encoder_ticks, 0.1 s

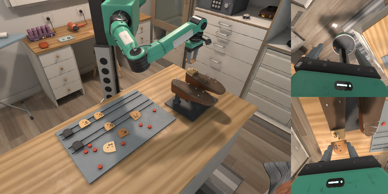R joints 79 65 -64 107 -89 107 81, 523 -377 234, 0 0 -100, -63 -77 0, 50. L joints 121 45 -89 119 -59 100 -104, 416 184 371, 0 0 -100, 0 -100 0, 110. Torso joints 634. Base. Camera 376 -1391 797, -9 75 -65, 99 12 0
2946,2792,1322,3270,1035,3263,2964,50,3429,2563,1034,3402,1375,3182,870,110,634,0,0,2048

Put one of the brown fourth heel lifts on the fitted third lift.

2942,2791,1321,3265,1030,3258,2958,40,3429,2564,1034,3402,1375,3183,869,110,634,0,0,2048
